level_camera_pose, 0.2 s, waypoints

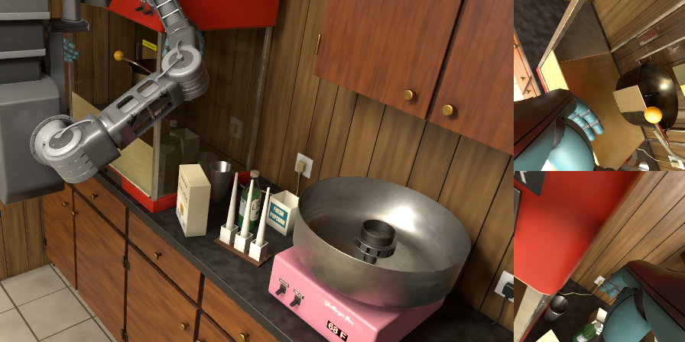R -183 422 1569, 0 100 0, 73 0 68, 96, tips 15 -12 123, 21 106 124, 4 106 125, -13 107 122. L -605 539 1836, 93 30 -21, 6 -69 -72, 47, tips 15 -16 124, 21 -78 125, 4 -78 125, -12 -79 122. Base. Camera 997, 6 46 89, 99 -13 0
R454605642500600500573500568096t500500500i500500500m500500500r500500500 L349635709593530479506431428047t500500500i500500500m500500500r500500500 B500500500

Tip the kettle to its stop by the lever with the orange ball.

L347638714598516488507416446048m500499500
